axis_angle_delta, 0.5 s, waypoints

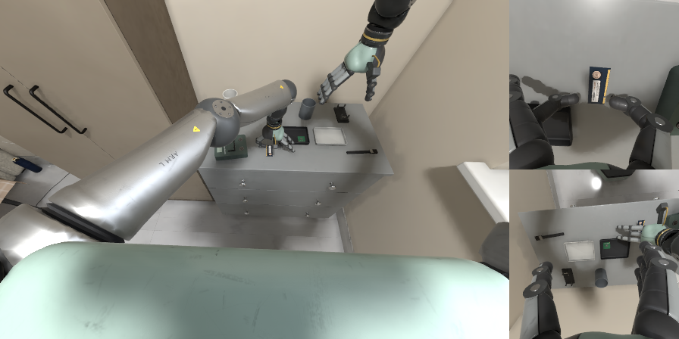R 617 -268 312, 0 0 -100, 0 100 0, 126, tips 0 -75 145, 23 74 147, 0 74 147, -23 74 147. L 638 -56 17, 4 0 -100, 0 100 0, 41, tips 0 30 129, 23 -102 129, 0 -28 130, -23 -102 129. Camera 125 0 648, 52 2 -85, 4 -100 0

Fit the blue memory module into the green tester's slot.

right position: 0.0 0.0 0.0; rotation: -0.59 -0.68 0.44 0.1
left position: -0.7 0.3 -0.6; gripper: 4.1; thumb: 0.0 0.0 0.0; index: 0.0 -0.1 0.0; middle: 0.0 0.0 0.0; ring: 0.0 -0.1 0.0
